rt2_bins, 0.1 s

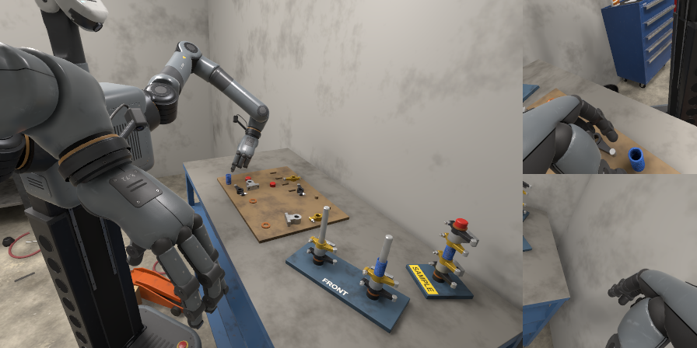R 548 -258 331, 0 0 -100, 100 0 0, 96, tips 17 -13 122, 29 106 123, 6 107 125, -18 107 121. L 199 481 93, -34 -7 -94, -38 92 7, 20, tips 17 -21 123, 26 -72 125, 6 -44 74, -13 -40 66. Base. Camera 743 -440 586, -38 81 -44, 90 44 3

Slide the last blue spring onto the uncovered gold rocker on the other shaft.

0 128 128 128 128 128 128 0 128 128 128 128 128 128 128 128 128 128 128 128 123 125 121 128 128 128 201 128 128 128 128 128 128 128 128 128 128 128 128 128 128 128
